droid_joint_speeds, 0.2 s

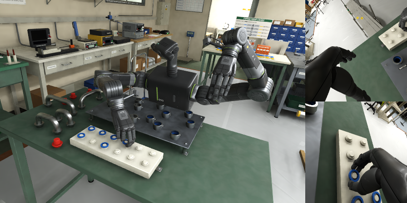R joints 120 14 -87 64 105 -64 -10, 654 32 897, 0 0 -100, 50 87 0, 27, tips 15 25 125, 24 67 126, 6 67 126, -10 40 66, -21 39 59. L joints 155 56 -82 91 97 -107 36, 473 315 1135, 0 0 -100, -100 0 0, 96, tips 15 12 123, 21 -106 124, 4 -106 125, -13 -107 122, -28 -104 102. Torso joints 104. Base. Camera 1240 398 1411, -83 -37 -43, -44 89 8

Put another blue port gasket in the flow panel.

[0.00, 0.01, 0.00, 0.01, 0.00, 0.00, 0.00, 0.87, 0.005, 0.017, -0.008, -0.002, 0.001, -0.002, 0.000, 0.001, -0.007, 0.000, 0.002, -0.010, -0.001, 0.003, -0.005, 0.00, 0.00, 0.00, 0.00, 0.00, 0.00, 0.00, 0.00, 0.000, 0.000, 0.000, 0.000, 0.000, 0.000, 0.000, 0.000, 0.000, 0.000, 0.000, 0.000, 0.000, 0.000, 0.000, 0.000, 0.000, 0.000, 0.00]
